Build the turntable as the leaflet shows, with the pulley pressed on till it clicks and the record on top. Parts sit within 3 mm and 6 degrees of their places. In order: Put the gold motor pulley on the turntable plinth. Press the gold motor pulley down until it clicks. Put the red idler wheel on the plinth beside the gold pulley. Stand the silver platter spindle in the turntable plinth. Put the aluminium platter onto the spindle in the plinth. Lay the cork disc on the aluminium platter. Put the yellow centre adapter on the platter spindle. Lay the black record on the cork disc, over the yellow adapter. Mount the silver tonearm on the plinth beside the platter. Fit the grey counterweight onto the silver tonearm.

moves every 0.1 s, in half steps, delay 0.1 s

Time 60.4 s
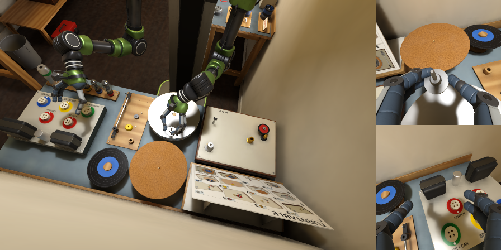C566 R388670343461564434414500550089t500446645i512553646m488553646e441679445 L499681323478564426411517542030t500524645i512484644m488470647e557680429

L651490502499476498500
L651492502501476497500
L649494503502476499500
L651494502502478499500
L651496502500478500500
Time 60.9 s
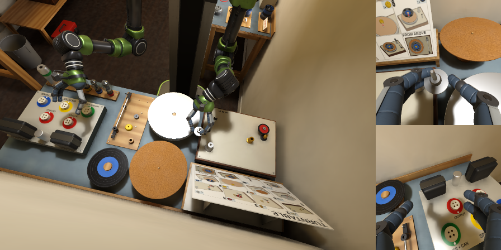C566 R388670343461564434414500550089t500446645i512553646m488553646e441679445 L529679323489564424405517528030t500524645i512484644m488470647e561681437

L651498502500476500500
L649500503501476497500
L649500503501476497500
L651502502501476497500
L651504502502478499500
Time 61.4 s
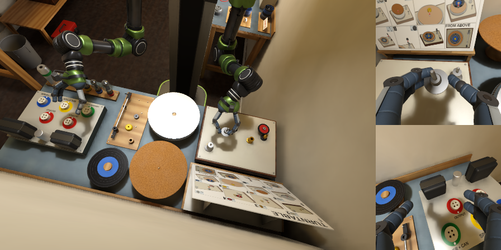C566 R388670343461564434414500550089t500446645i512553646m488553646e441679445 L559679323502565424402517513030t500524645i512484644m488470647e561681439

L651508502502476499500
L647514502502478499500
L631526503500478500500
L610536504499482498500
L574542503499486498500
